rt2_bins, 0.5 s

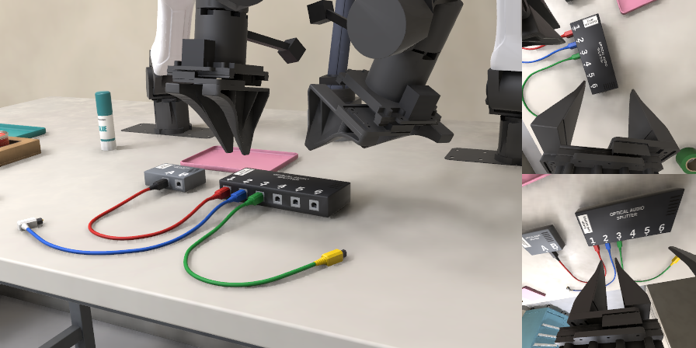R 376 21 77, 18 -1 -98, 7 100 0, 20. L 334 130 82, -10 -41 -91, -84 52 -14, 75. Camera 991 379 256, -84 -45 -29, -46 89 -4

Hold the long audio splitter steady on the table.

0 135 134 123 129 125 127 186 141 126 109 107 176 207 0
